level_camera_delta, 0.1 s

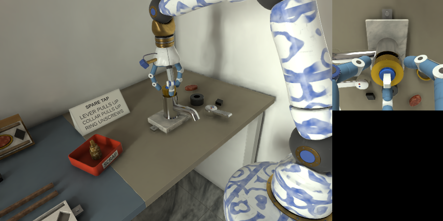R -20 337 686, 0 100 0, -20 0 98, 58, tips 0 -37 146, 32 19 146, -32 19 146. Base. Camera 473, -5 53 84, 100 9 0

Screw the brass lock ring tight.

R500500500500445500500t500500500i500500500m500500500 B500500500
